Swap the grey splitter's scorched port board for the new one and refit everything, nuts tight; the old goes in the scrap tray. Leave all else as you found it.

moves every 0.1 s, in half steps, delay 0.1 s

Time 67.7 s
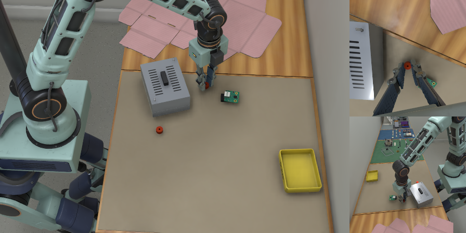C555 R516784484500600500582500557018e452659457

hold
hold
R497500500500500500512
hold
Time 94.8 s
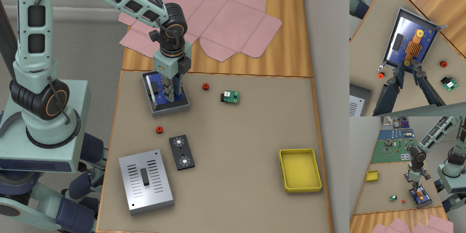C555 R491774468500600500582500557022e425649452

R493500498500616500500e490500507
R493500498500616500500
R491500502500616500500
R492500503500610500478
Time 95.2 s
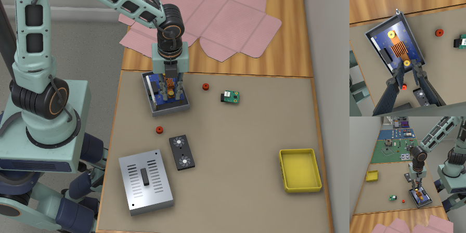C555 R490774468500600500599500485022e423649453

R496500501500576500500
R498500501
R502500499500466500500
R506500498500412500500
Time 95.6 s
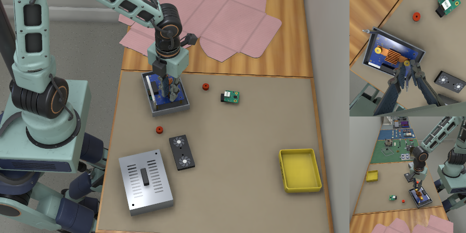C555 R489774468500600500585500447015e423649453

R509500498500388500500
R507500500500384500500e505502504
R508500501500384500500
R507500502500384500500
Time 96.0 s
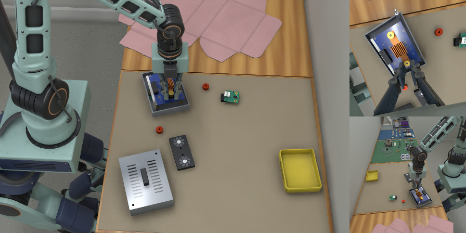C555 R491774468500600500597500525014e424649453

R506500505500384500500
R505500506499390498500
R502500503499424498500
R501500502500470500510
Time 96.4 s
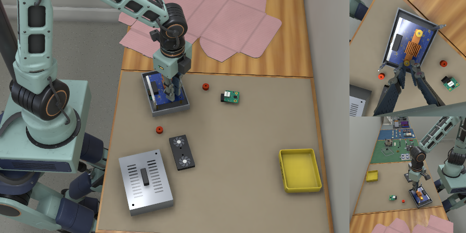C555 R492774469500600500548500588014e426649452

R499500498500534500507
R496500495500588500500
R494500495502614499500e492498506
R494500495502616499500e490498507
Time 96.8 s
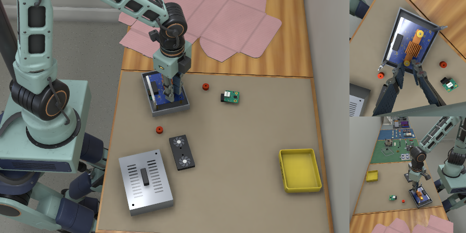C555 R492774469500600500576500565022e425649452

R493500498500614500500e492500503
R492500499501616502500
R491500502501616502500
R494500502500610500478
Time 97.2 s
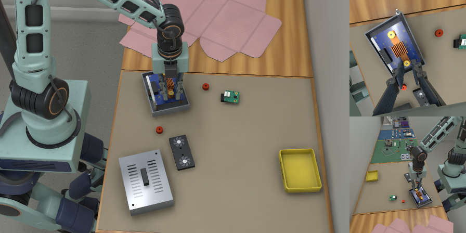C555 R490774468500600501599500485022e423649452

R494500502498576501500
R497500500
R502500499500466500500
R506500498500414500500e504500502
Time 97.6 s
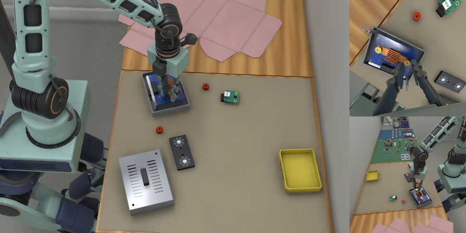C555 R489774468500600500588500453019e423649452

R509500498500388500500
R509500498500384500500
R508500501500384500500
R507500502500384500500
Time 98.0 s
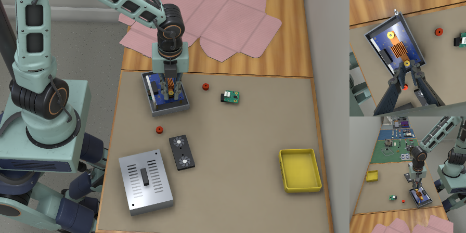C555 R491774468499600500593501536014e425649452

R506500505500384500500
R506500505500390500500
R502500503502426499500
R501500502502470499510
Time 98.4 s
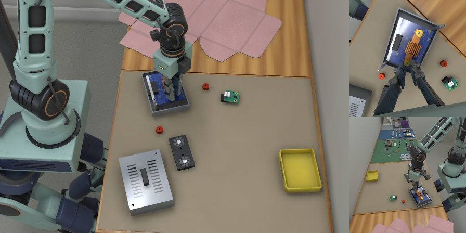C555 R492774469499600500549500587014e426649452

R499500498500534500507e495500506
R496500495500588500500
R494500495500610500500
R494500495500616500500
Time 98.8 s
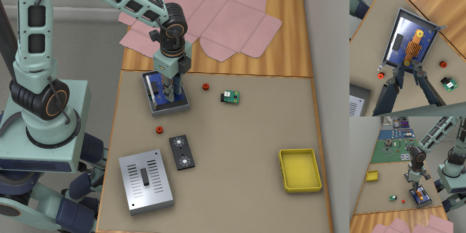C555 R492774469500600500576500565022e425649452

R493500498500616500500
R492500499500618500500e490500507
R491500502500616500500
R492500503500610500478
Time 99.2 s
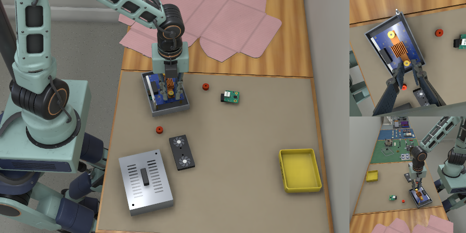C555 R490774468500600500599500484022e423649453

R496500501500576500500
hold
R503500500500464500500
R506500498500412500500
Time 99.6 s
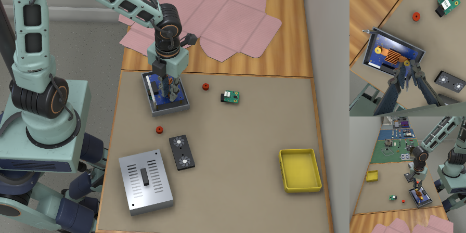C555 R489774468500600500584500446015e423649453

R509500498500388500500
R507500500500384500500
R508500501500382500500
R507500502500384500500e506502505
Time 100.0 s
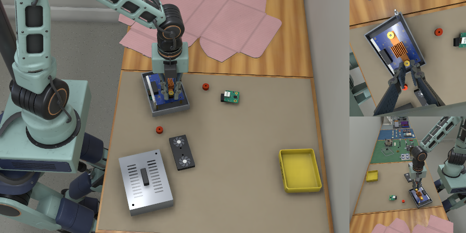C555 R491774468500600500597500525014e425649452

R506500505499384498500
R506500505499390498500
R502500503500424500500
R501500502500470500510
